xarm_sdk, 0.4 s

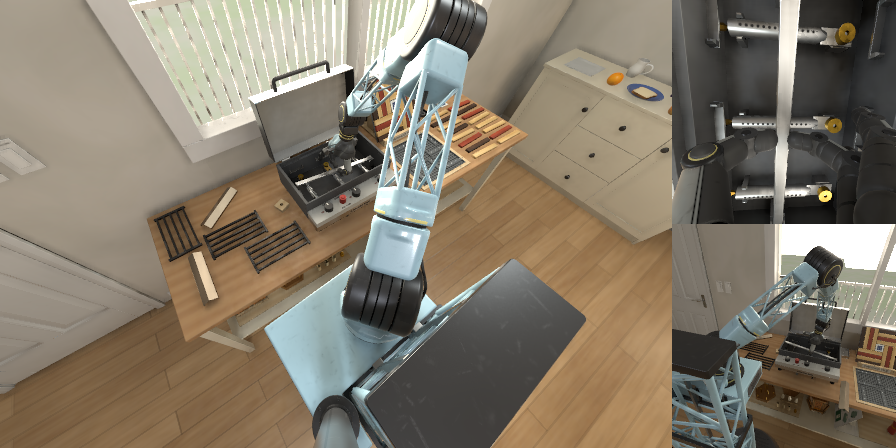R 637 -329 130, 9 17 -98, 99 -6 8, 11, tips 0 -20 158, 30 96 176, 0 14 160, -30 95 176. Base. Camera -5 161 956, 42 -32 -85, -60 -80 0
arm.set_servo_cartesian([637.1, -329.0, 129.9, 175.3, -10.0, 87.4])
arm.set_gripper_position(59)
arm.move_thumb(0.0, -19.7, 157.8)
arm.move_index(30.3, 95.9, 175.6)
arm.move_middle(0.0, 14.2, 159.6)
arm.move_ring(-30.3, 94.6, 176.0)
base.move(0.0, 0.0, 0.0)

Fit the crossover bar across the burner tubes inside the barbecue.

arm.set_servo_cartesian([637.4, -328.7, 119.5, 175.1, -6.9, 87.1])
arm.set_gripper_position(0)
arm.move_thumb(0.0, -4.1, 148.2)
arm.move_index(30.3, 95.4, 175.8)
arm.move_middle(0.0, -8.6, 144.6)
arm.move_ring(-30.3, 94.8, 175.6)
